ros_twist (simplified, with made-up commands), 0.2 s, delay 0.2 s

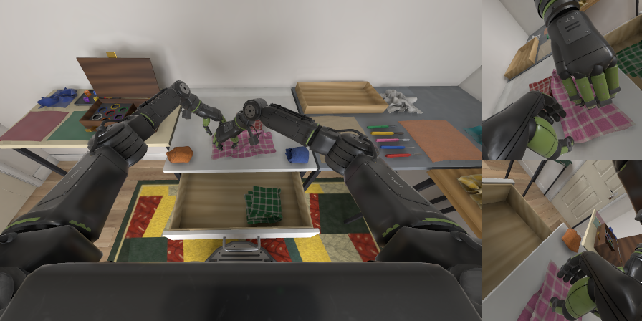R 532 57 836, 17 1 -99, -12 99 0, 36, tips 15 21 124, 21 73 126, 4 72 125, -13 73 121, -27 75 109. L 620 112 835, -6 -2 -100, -22 98 -1, 36, tips 15 -21 124, 21 -72 125, 4 -73 126, -12 -73 121, -27 -75 109. Base. Head 0 55. Camera 97 0 1362, 57 0 -82, 0 -100 0

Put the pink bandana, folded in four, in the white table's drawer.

right_twist: {linear: {x: 0.001, y: 0.056, z: -0.024}, angular: {x: 0.00, y: 0.03, z: 0.00}}
right_gripper: {position: 0.036}
right_thumb: {thumb_x: 0.000, thumb_y: 0.000, thumb_z: 0.000}
right_index: {index_x: 0.000, index_y: 0.000, index_z: 0.000}
right_middle: {middle_x: 0.000, middle_y: 0.000, middle_z: 0.000}
right_ring: {ring_x: 0.000, ring_y: 0.000, ring_z: 0.000}
right_little: {little_x: 0.000, little_y: 0.000, little_z: 0.000}
left_twist: {linear: {x: -0.003, y: -0.016, z: -0.022}, angular: {x: -0.01, y: -0.01, z: -0.18}}
left_gripper: {position: 0.036}
left_thumb: {thumb_x: 0.000, thumb_y: 0.000, thumb_z: 0.000}
left_index: {index_x: 0.000, index_y: 0.000, index_z: 0.000}
left_middle: {middle_x: 0.000, middle_y: 0.000, middle_z: 0.000}
left_ring: {ring_x: 0.000, ring_y: 0.000, ring_z: 0.000}
left_little: {little_x: 0.000, little_y: 0.000, little_z: 0.000}
cmd_vel: {linear: {x: 0.000, y: 0.000}, angular: {z: 0.00}}
head: {pan: 0.00, tilt: 0.00}
